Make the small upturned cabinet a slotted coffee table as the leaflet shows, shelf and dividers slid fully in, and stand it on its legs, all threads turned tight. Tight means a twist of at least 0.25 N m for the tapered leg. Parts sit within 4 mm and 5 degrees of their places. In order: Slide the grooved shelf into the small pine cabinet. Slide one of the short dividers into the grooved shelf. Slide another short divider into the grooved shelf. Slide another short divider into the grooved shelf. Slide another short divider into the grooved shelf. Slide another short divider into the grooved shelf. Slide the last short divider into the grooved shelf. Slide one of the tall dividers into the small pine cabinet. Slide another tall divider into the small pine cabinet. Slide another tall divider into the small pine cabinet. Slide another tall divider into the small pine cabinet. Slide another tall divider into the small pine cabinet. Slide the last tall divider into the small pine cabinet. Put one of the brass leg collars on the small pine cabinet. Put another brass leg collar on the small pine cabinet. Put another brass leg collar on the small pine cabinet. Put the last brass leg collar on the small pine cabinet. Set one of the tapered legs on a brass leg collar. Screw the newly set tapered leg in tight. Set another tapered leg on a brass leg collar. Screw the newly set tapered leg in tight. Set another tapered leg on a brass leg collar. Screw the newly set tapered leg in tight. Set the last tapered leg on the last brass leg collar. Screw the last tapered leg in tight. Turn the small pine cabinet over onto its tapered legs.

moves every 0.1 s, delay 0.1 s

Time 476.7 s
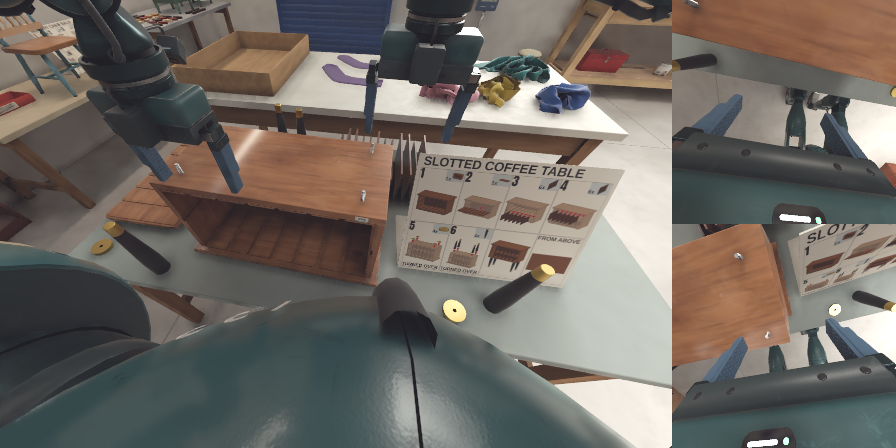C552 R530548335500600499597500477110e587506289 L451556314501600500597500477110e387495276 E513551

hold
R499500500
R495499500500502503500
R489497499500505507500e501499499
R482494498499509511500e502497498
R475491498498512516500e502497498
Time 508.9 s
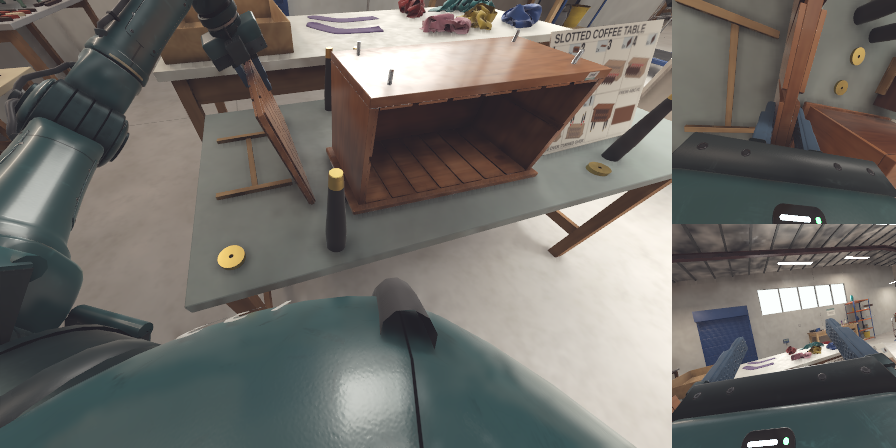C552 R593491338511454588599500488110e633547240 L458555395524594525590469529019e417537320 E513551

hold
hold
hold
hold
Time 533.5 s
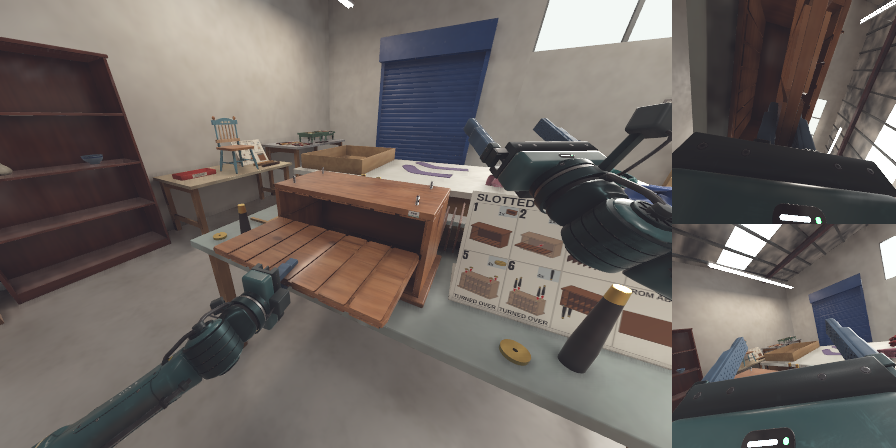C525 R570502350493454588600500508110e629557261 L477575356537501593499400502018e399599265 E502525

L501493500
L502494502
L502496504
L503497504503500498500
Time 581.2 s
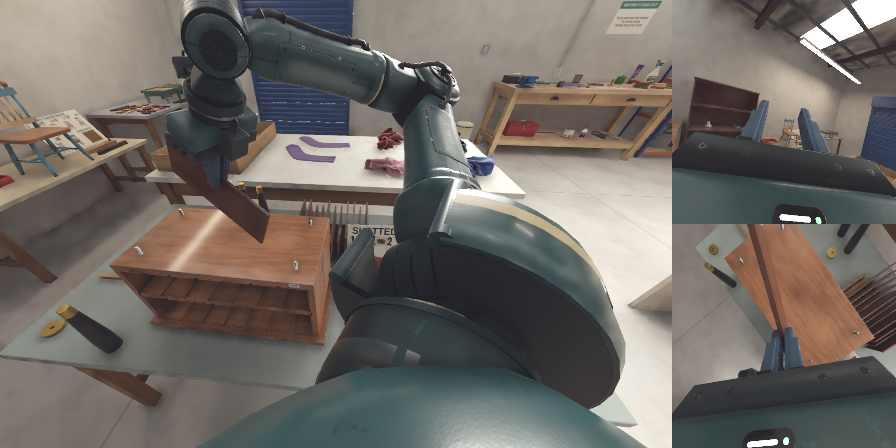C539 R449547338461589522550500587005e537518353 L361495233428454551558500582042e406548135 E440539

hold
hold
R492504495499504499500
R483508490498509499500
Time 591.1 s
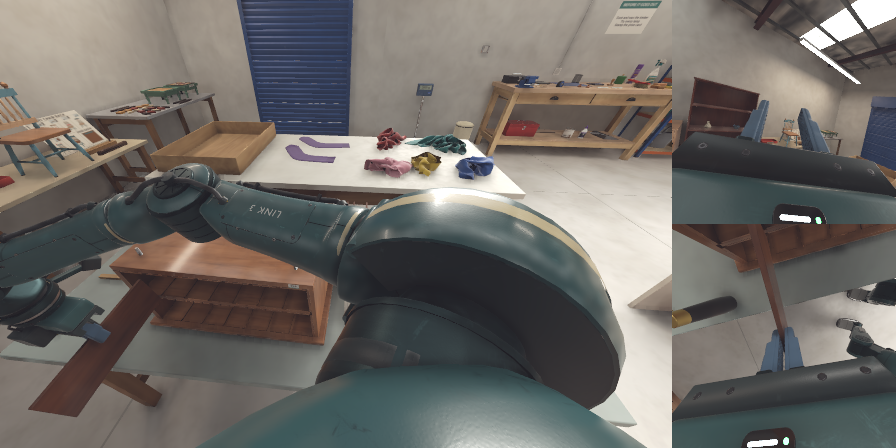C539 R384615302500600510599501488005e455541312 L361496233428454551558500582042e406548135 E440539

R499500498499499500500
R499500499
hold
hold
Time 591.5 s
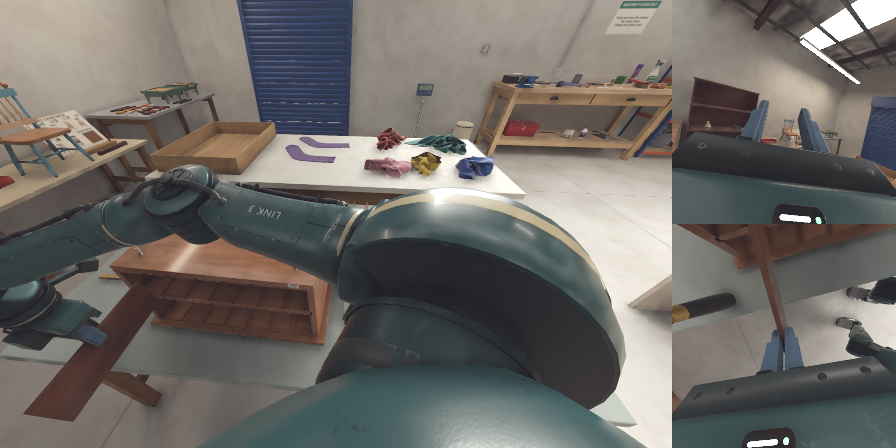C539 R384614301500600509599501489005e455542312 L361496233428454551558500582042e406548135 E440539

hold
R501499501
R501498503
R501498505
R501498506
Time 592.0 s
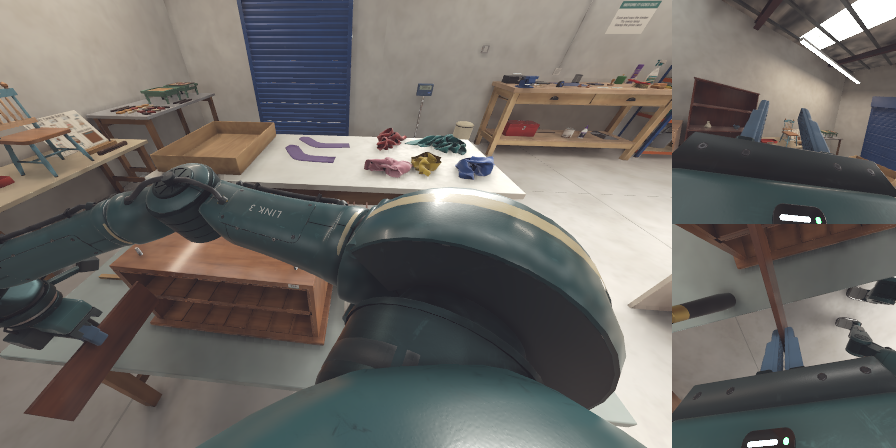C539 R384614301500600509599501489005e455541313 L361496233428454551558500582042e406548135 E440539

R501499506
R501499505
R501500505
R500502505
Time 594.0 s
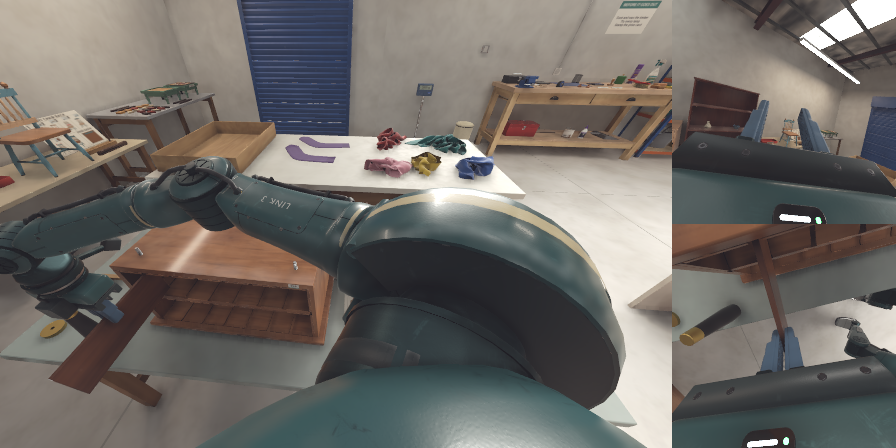C539 R385613311499600505599501488005e458541319 L361496233428454551558500582042e406548135 E440539

R501499505499500500500
R502498511498500500500
R502498515497500500500
R502498516497500500500
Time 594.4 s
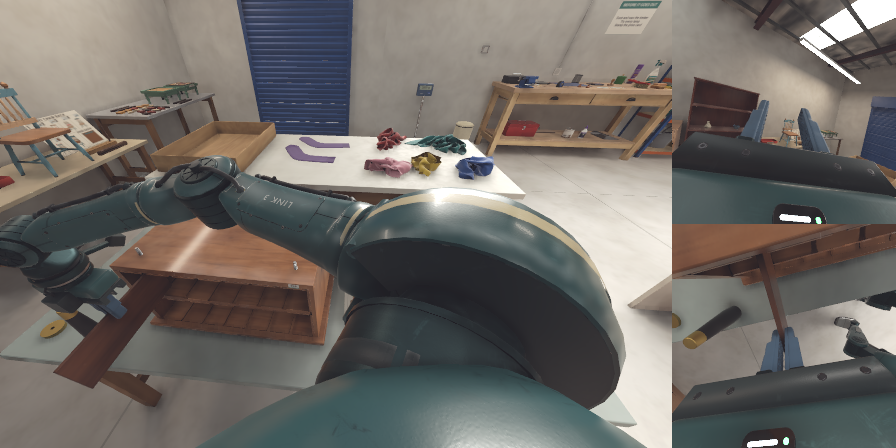C539 R386612315499600502599501489005e459542321 L361496233428454551558500582042e406548135 E440539

R502499516
R502500514
R501500509
R501500504500501500515
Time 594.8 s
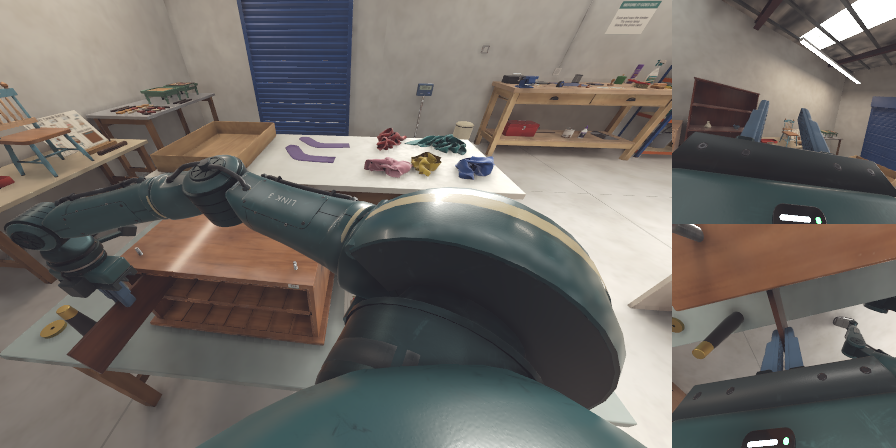C539 R387612321499600501599501489005e460542322 L361496233428454551558500582042e406548135 E440539

hold
hold
hold
R499500498e498496498
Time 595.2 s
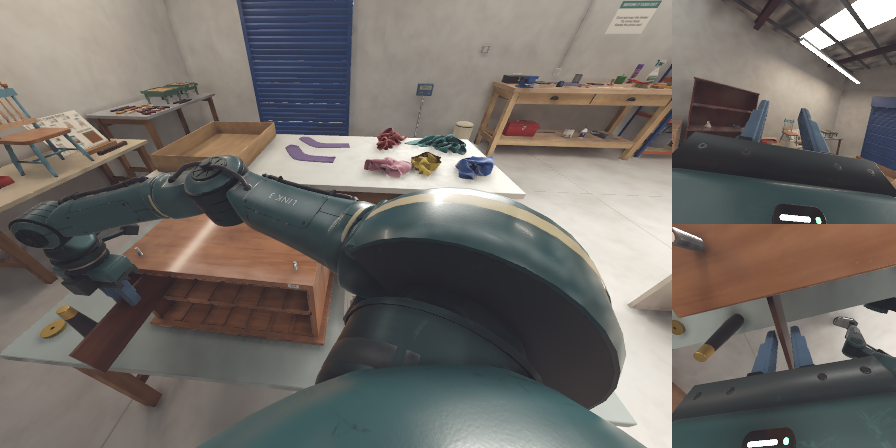C539 R387612321499600501599501488020e461542322 L361496233428454551558500582042e406548135 E440539

R498501489502500500500
R497502478504500500500
R496504465507500500500
R494505457509500499500
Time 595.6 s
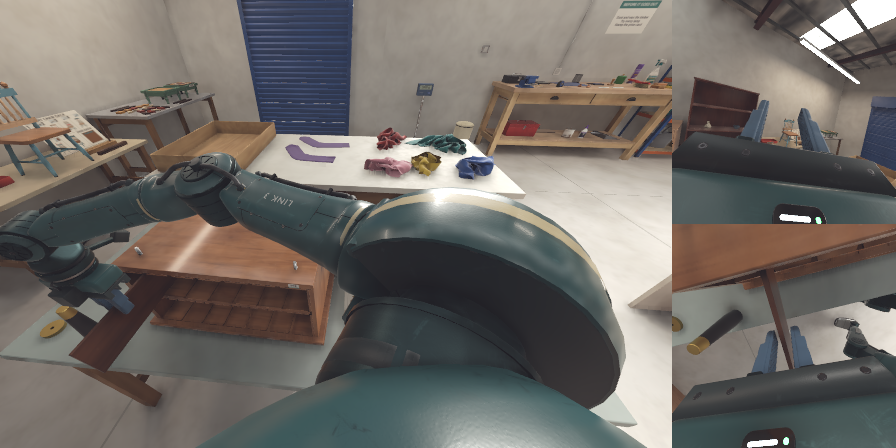C539 R386613312500600507599501488020e458541318 L361495233428454551558500582042e406548135 E440539

R494505452509500499500
R494505452509500499500
R495505455509500499500e486502460
R497505463508500499500e489502463
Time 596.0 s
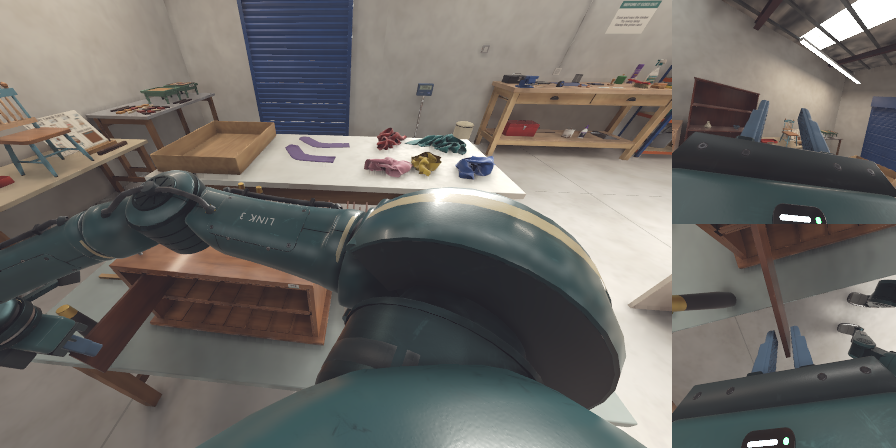C539 R383615291501598520599501488020e451542302 L361495233427454551558500582042e406548135 E440539

R505506480507500499500
R513508498505500499500
R512505515503500500500
R506502525
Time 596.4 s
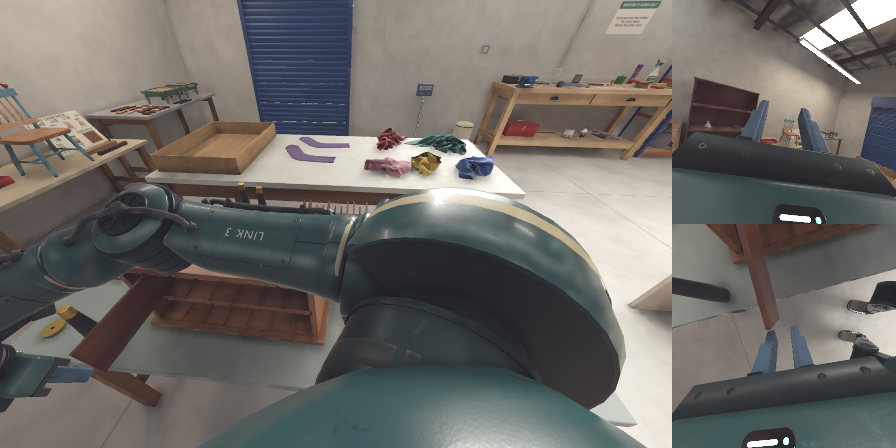C539 R387618289502596528599501488020e451541301 L361496233428454551558500582042e406548135 E440539

R503500530
R503500530
R504499530
R504500530e507497518
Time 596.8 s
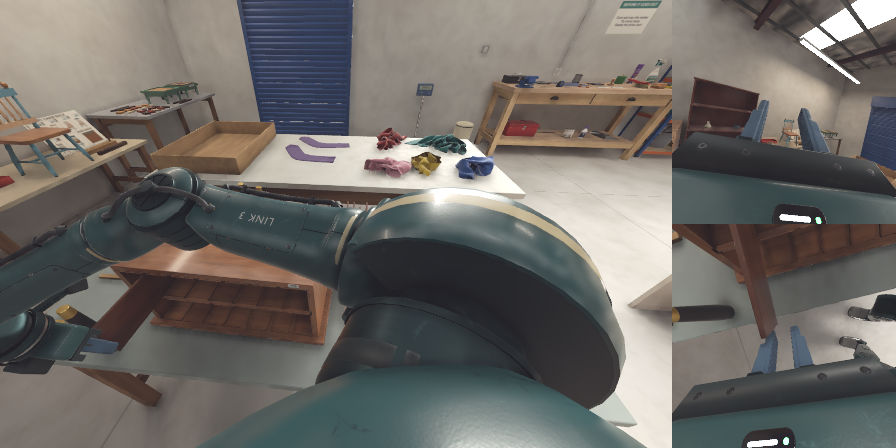C539 R388618302502596528599501488020e454540310 L361496233428454551558500582042e406548135 E440539

R503500530e507496514
R503500530
R504500530
R504500530
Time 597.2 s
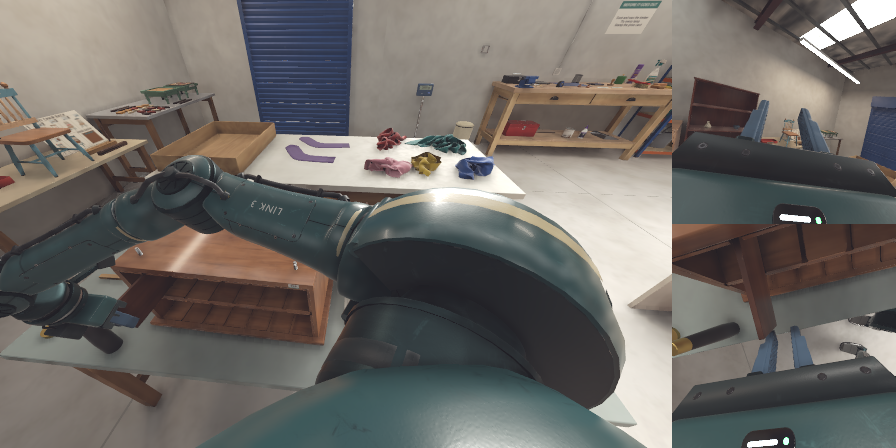C539 R390618315502596528599501488020e457540316 L361496233428454551558500582042e406548135 E440539

R504500530
R503501529
R503501526
R503500520
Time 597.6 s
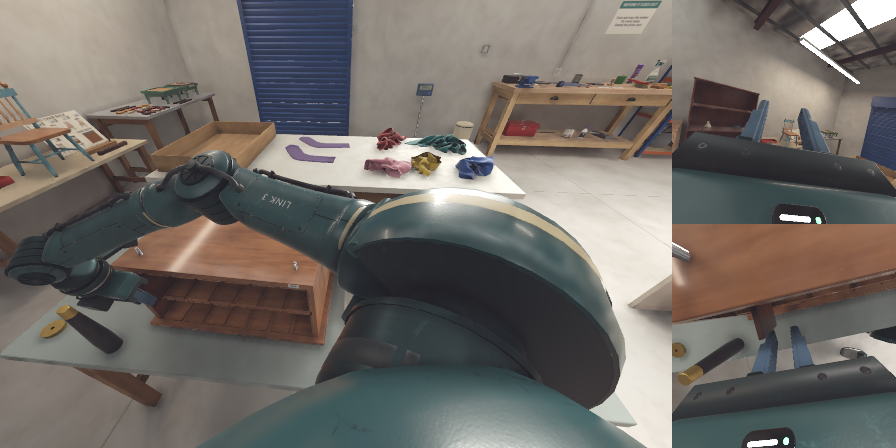C539 R391618327502596528599501488020e460541322 L361496233428454551558500582042e406548135 E440539

R501499512
hold
hold
hold
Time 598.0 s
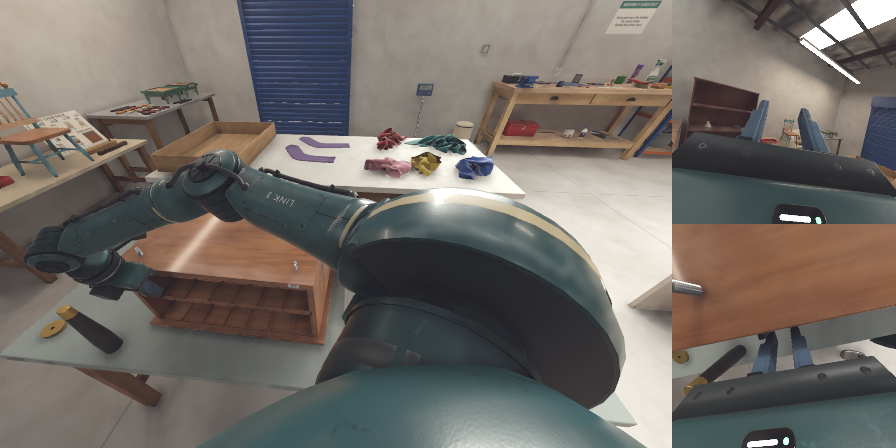C539 R391618330502596528599501488020e461541323 L361496233428454551558500582042e406548135 E440539

R500500501
R501500503
R501500505
R500500506
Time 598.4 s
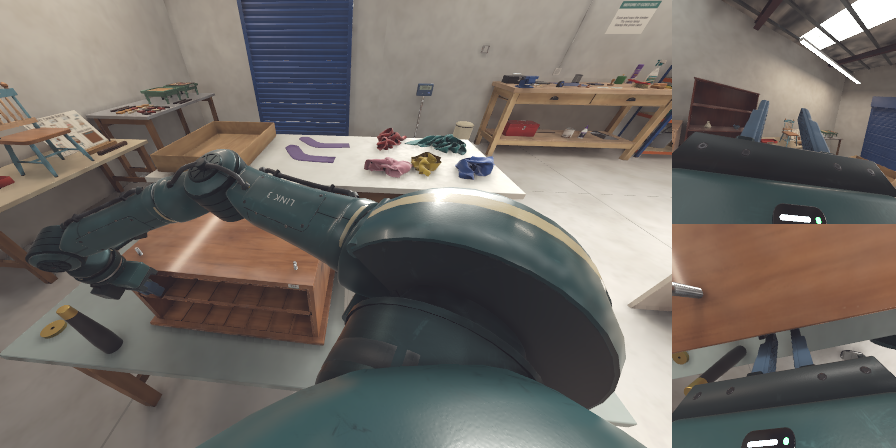C539 R392618331502596528599501489020e461541323 L361496233428454551558500582042e406548135 E440539

R500500506
R501500506
R501500506
R501501508
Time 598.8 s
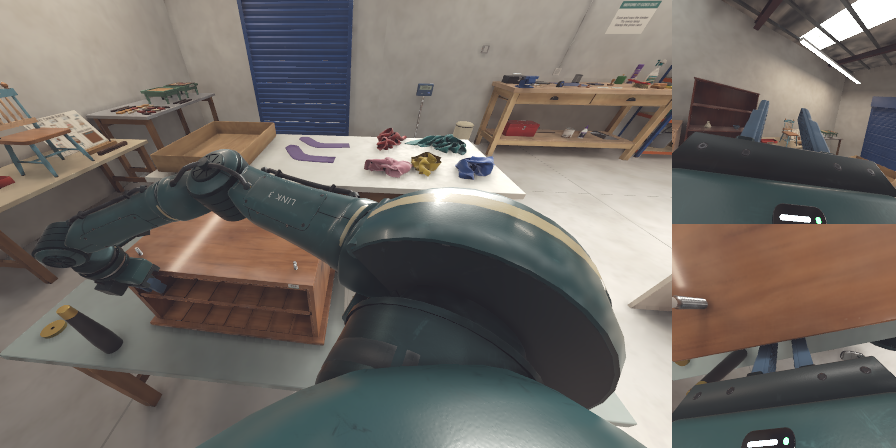C539 R392618333502596528599501489020e462541324 L361496233428454551558500582042e406548135 E440539

R501501508
R500500500
hold
R500500500500500500500
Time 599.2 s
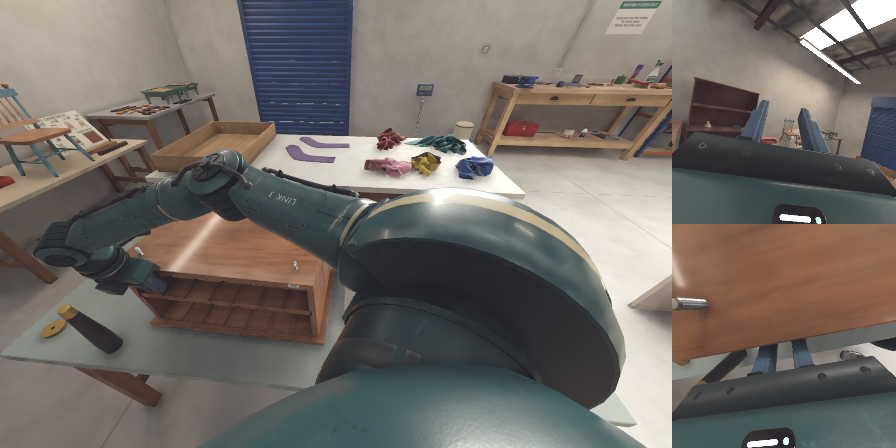C539 R392618333502596528599501489020e462541324 L361496233428454551558500582042e406548135 E440539

hold
hold
hold
R499498489501501500500
R498492479501501500495
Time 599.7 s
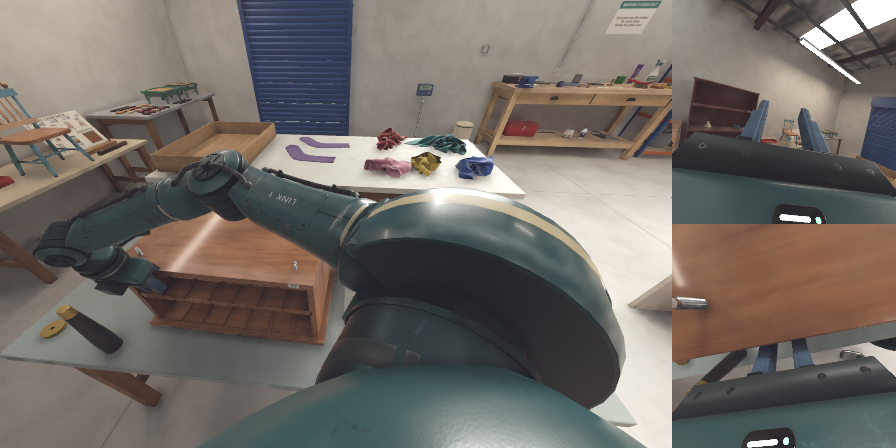C539 R392618333502596528599501489020e461541324 L361496233428454551558500582042e406548135 E440539

R497476478
R498459486
R504452498e506471506
R511454510e513470513
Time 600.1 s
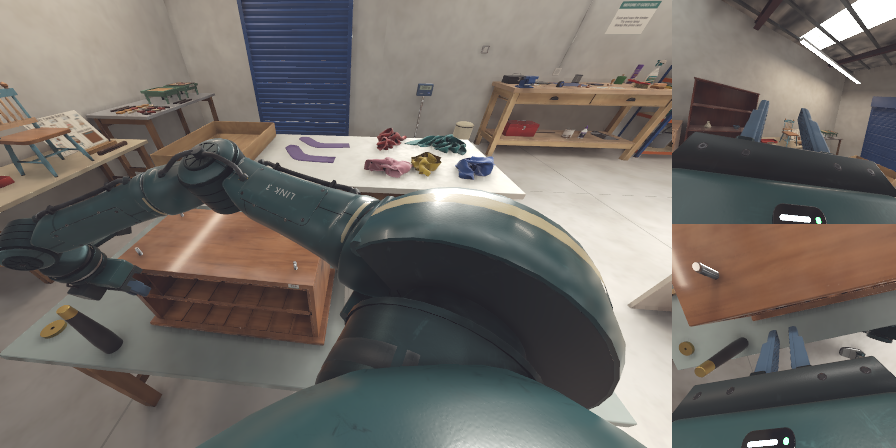C539 R391605325502596528599501488015e462532324 L361496233428454551558500582042e406548135 E440539

R521467525500500499500e522475522
R530483536
R535494542501500499500
R536498543
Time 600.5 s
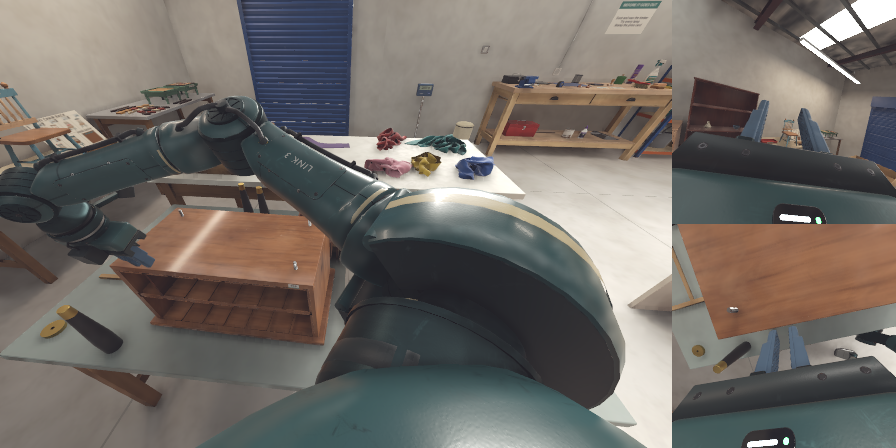C539 R401593337502596528599501489015e474524336 L361496233428454551558500582042e406548135 E440539

R535499542501500500500
R535500542e537496524
R535500543501500499500e536496520
R535500543e535500518
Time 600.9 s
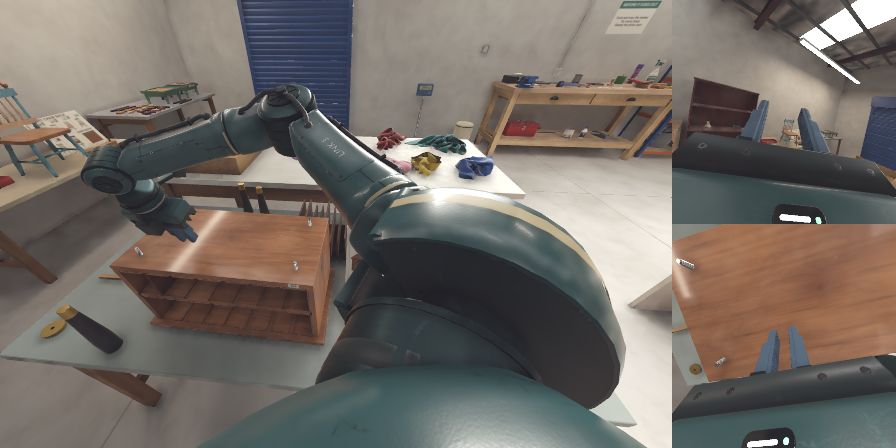C539 R417592356502595530599501489015e490523347 L361496233428454551558500581042e406548135 E440539

R536500542501500499500e535501516
R535499542e536502514
R535499542e534504512
R535500542501500500500e533502509
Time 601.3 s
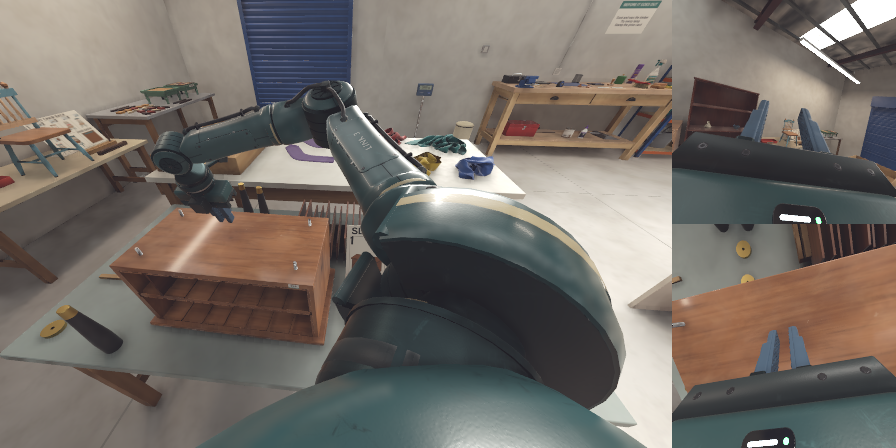C539 R432592374503595531599501489015e505524353 L361496233428454551558500582042e406548135 E440539

R536500543
R536500542501499499500
R535502542
R534505542501500500500
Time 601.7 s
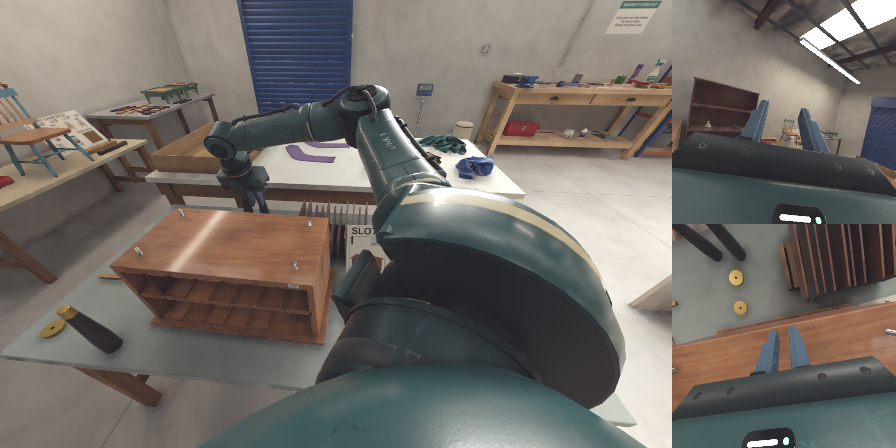C539 R448592393503595533600500490015e519527356 L361496233428454551558500582042e406548135 E440539

R533511541e519507502
R533518540501500500500
R530525537
R528531534501500499500
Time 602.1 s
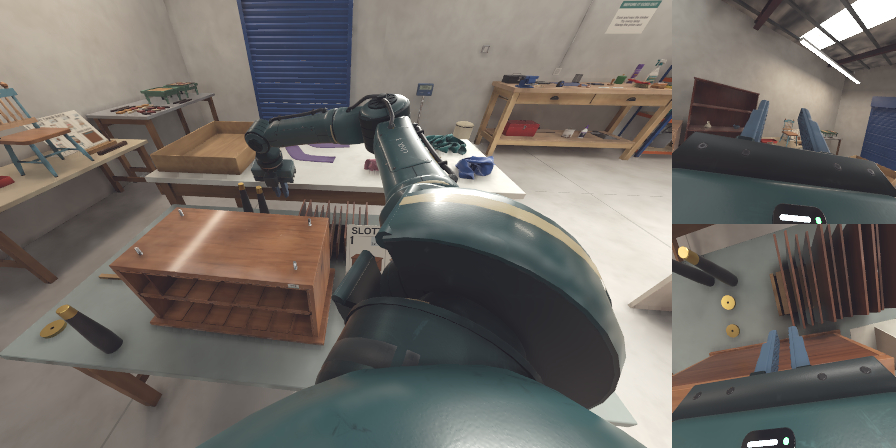C539 R462598410503594533599501490015e525531357 L361496233428454551558500582042e406548135 E440539

R526537531
R523540528501500500500
R521541526
R519538524
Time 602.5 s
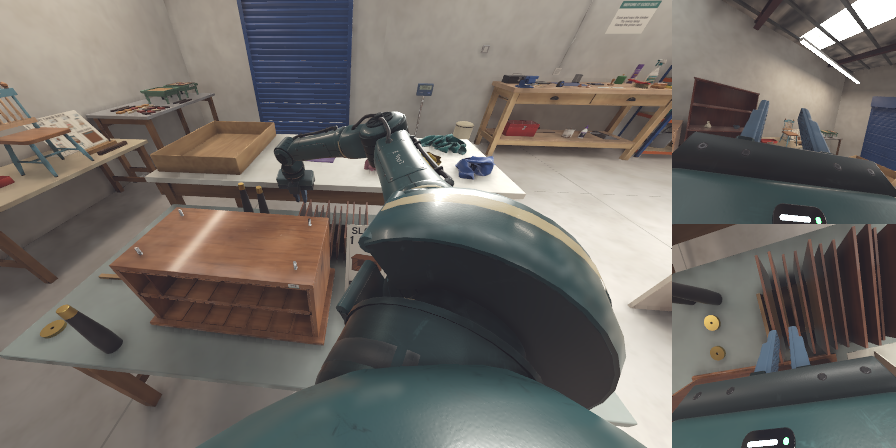C539 R474614424504594534599500490015e523539357 L361496233428454551558500582042e406548135 E440539

R514529518501499500500
R509519512
R504509506501500501500
R501504502
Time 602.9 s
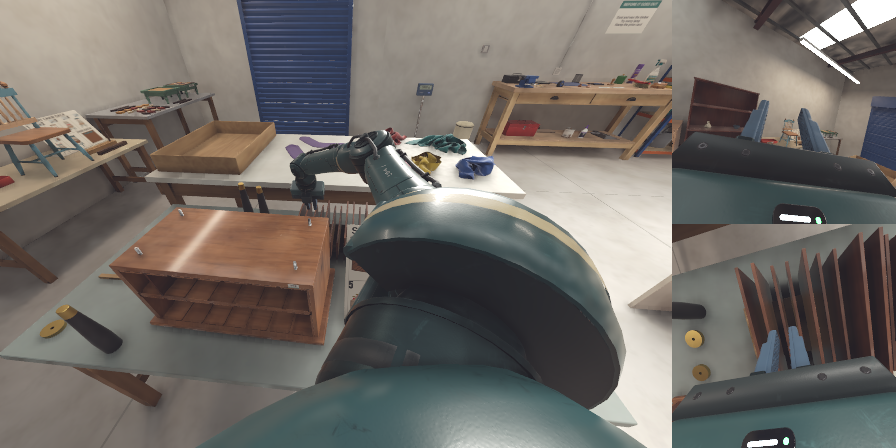C539 R480625431504593535600500491015e520545357 L361496233428454551558500582042e406548135 E440539

hold
hold
hold
R499506499
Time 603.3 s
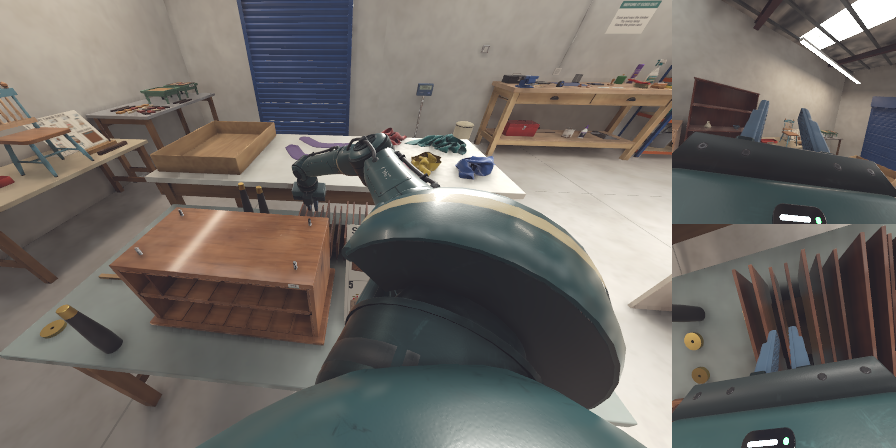C539 R480626431503593536600501490015e521545357 L361496233428454551558500582042e406548135 E440539

R498513499499500501500
R498519500
R499522500499500501500
R499525499
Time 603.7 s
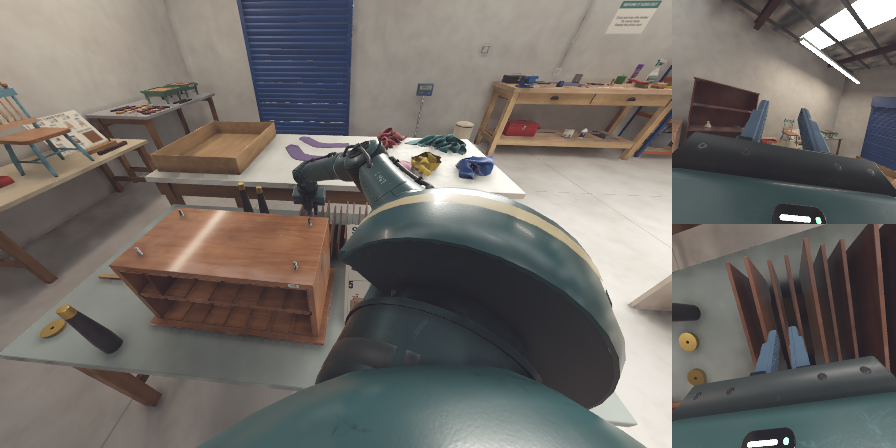C539 R479633431502594535600501490015e517550356 L361496233428454551558500582042e406548135 E440539

R500527500
R499523500
R500517500
R500513500
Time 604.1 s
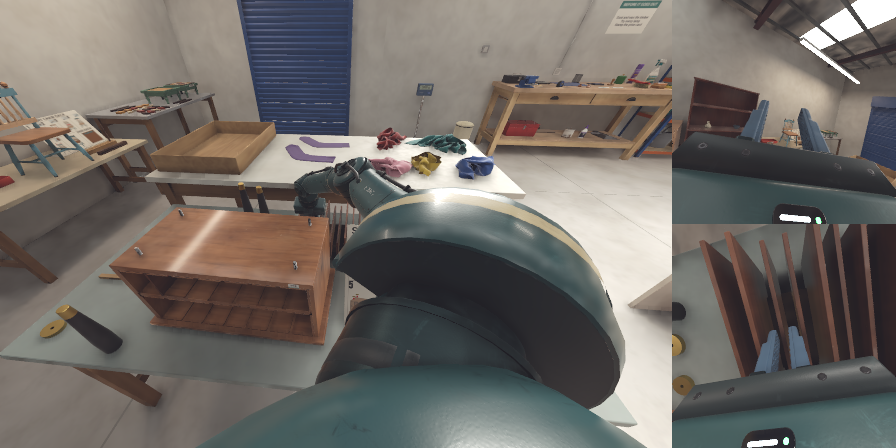C539 R479643431502594534600501490015e512558354 L361496233428454551558500582042e406548135 E440539

R499511500
R499507500
hold
hold
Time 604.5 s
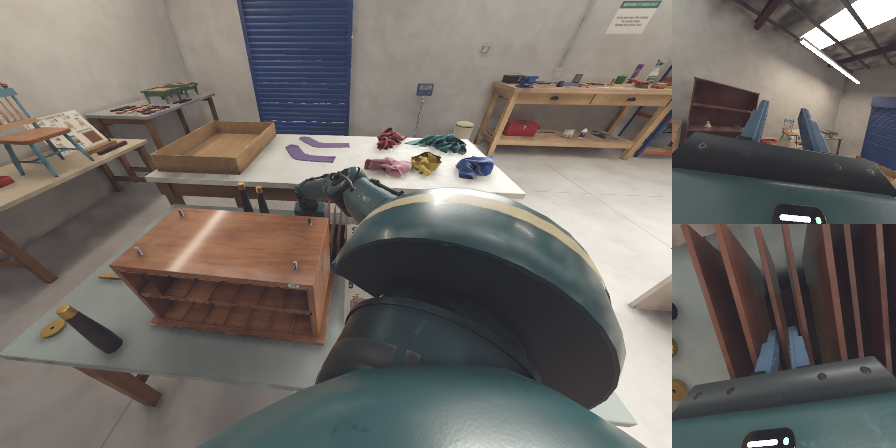C539 R479646431502594535600502490015e510561353 L361495233428454551558500582042e406548135 E440539

R500500500500500500485
hold
hold
hold
R500500500
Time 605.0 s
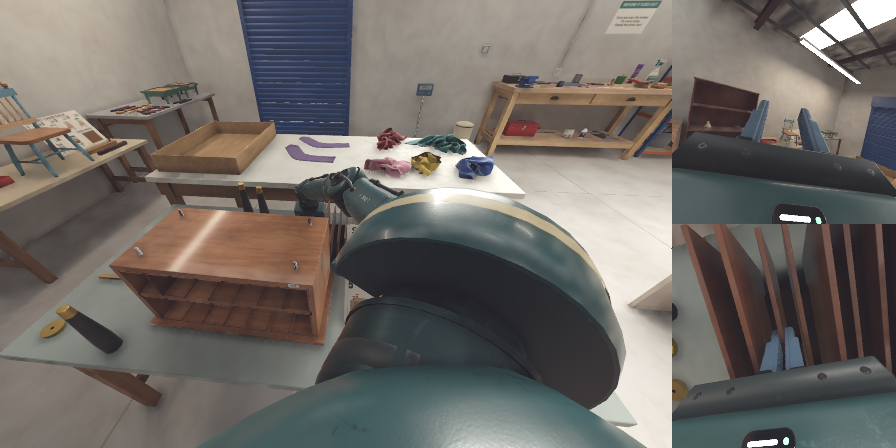C539 R479646431502594535600501490005e510561353 L361496233428454551558500582042e406548135 E440539

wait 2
R500490500
R501479500
R502470501
R501466500e516473507
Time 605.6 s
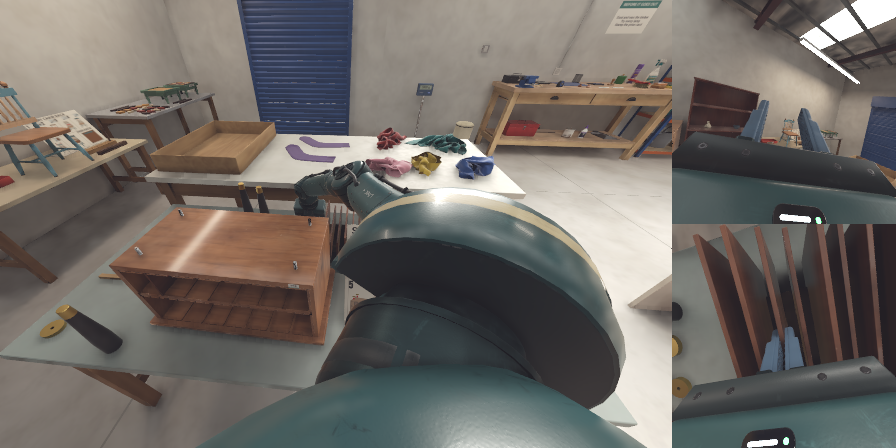C539 R479640431502594535600502490005e515554355 L361496233428454551558500582042e406548135 E440539

R500459500e517469505
R500452500
R501450500
R501453500
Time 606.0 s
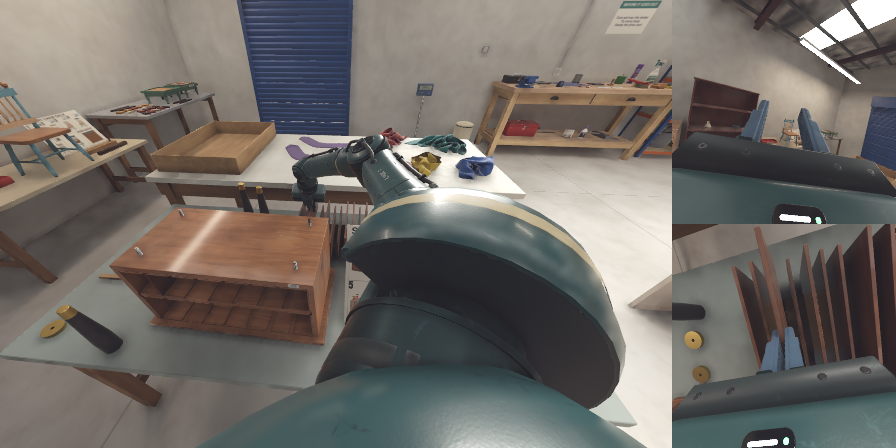C539 R479622431502594535600502491005e523542357 L361496233428454551558500582042e406548135 E440539

R500464501
R499476501
R500488500
R501496500
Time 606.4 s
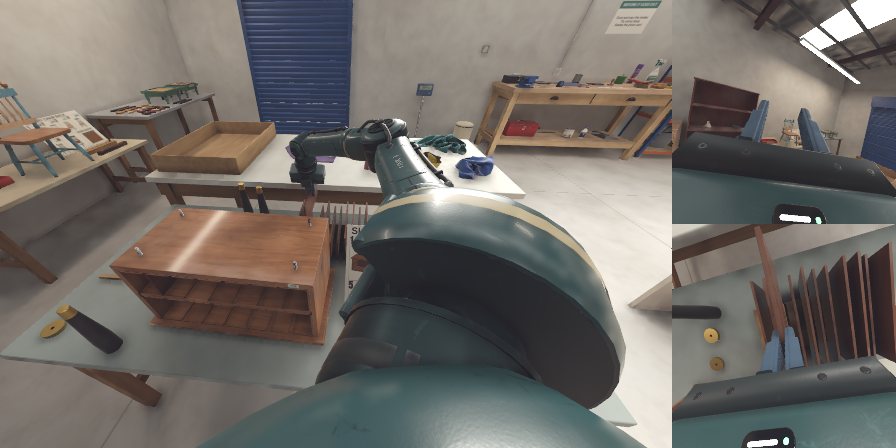C539 R479608431502594534600502491005e526538357 L361496233428454551558500582042e406548135 E440539

R500499500
hold
hold
hold
R497489496
